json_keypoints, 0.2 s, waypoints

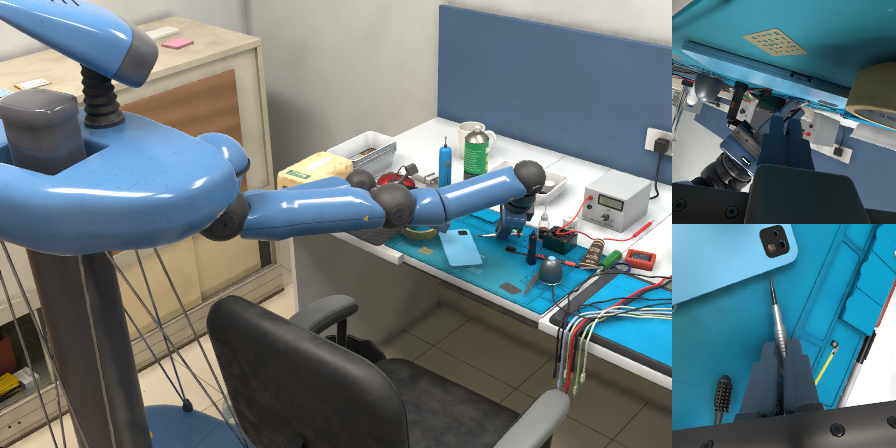R 655 -599 778, 33 34 -88, 82 35 45, 9. L 574 -480 809, 34 -82 -46, 88 45 -13, 4. Base. Camera -1008 -1149 1774, 74 46 -49, 50 -86 -4
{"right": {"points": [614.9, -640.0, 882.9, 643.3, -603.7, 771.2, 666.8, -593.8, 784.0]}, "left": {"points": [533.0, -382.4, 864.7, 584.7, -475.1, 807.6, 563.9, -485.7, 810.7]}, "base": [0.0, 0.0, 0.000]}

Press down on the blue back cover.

{"right": {"points": [613.9, -637.8, 881.4, 643.3, -601.0, 770.3, 664.5, -592.0, 781.8]}, "left": {"points": [533.6, -384.7, 851.1, 586.8, -476.7, 793.8, 563.2, -488.8, 797.5]}, "base": [0.0, -0.1, 0.000]}
